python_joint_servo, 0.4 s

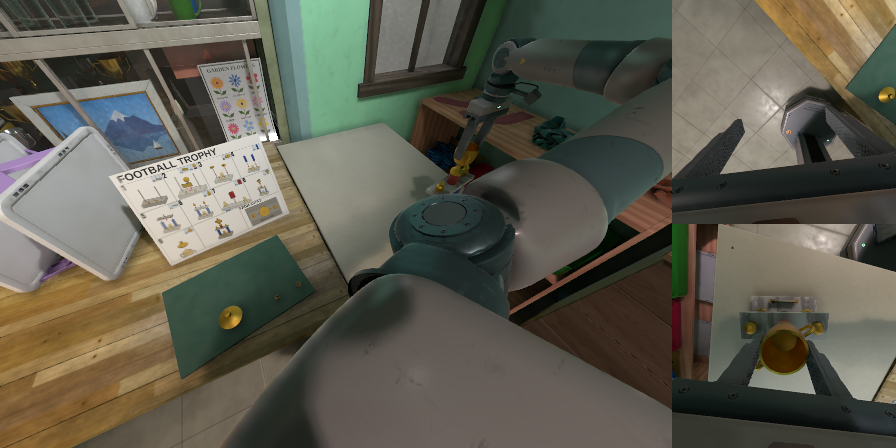R joints 66 124 -79 85 -76 82 167, 119 -848 303, 0 0 -100, 44 90 0, 63. L joints 109 72 -84 130 -70 104 -97, 410 364 396, 0 0 -100, 37 -93 0, 128. Torso joints 851. Base. Head -55 50. Camera 96 -65 713, 37 -53 -76, -82 -57 0
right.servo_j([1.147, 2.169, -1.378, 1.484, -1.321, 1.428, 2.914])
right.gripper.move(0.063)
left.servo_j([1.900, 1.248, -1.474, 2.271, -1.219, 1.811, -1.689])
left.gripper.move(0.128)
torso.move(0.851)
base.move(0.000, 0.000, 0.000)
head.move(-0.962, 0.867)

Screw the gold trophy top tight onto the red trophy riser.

right.servo_j([1.145, 2.168, -1.375, 1.482, -1.320, 1.431, 2.912])
right.gripper.move(0.106)
